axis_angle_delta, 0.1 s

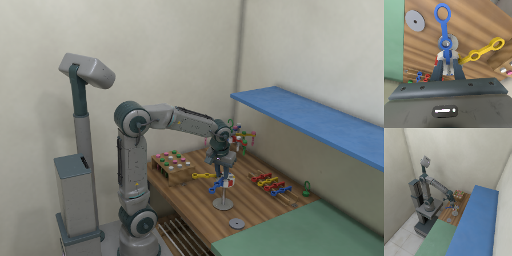R 434 38 166, 21 13 -97, -55 83 -1, 23. Base. Camera -287 -1035 934, 43 81 -40, 89 -46 3

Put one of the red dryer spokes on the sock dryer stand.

position: 1.5 1.3 3.2; rotation: 0.02 0.12 -0.99 4.0; gripper: 2.6
base: 0.0 0.0 0.0
